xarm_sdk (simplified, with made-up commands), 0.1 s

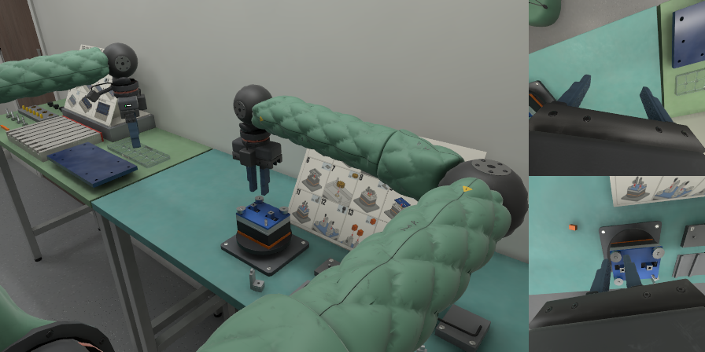R 775 68 993, 0 0 -100, -13 -99 0, 24. L 784 460 1064, 0 0 -100, 71 71 0, 88. Camera 6 -388 1487, 77 44 -46, 47 -88 -5
right.set_servo_cartesian([774.6, 68.1, 992.7, -180.0, -0.2, -7.4])
right.set_gripper_position(183)
left.set_servo_cartesian([784.5, 459.8, 1063.5, -179.9, 0.1, 135.1])
left.set_gripper_position(681)

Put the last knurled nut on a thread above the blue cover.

right.set_servo_cartesian([769.0, 46.6, 1005.0, -180.1, -0.1, -0.1])
right.set_gripper_position(260)
left.set_servo_cartesian([784.6, 459.6, 1063.6, -179.9, 0.1, 135.1])
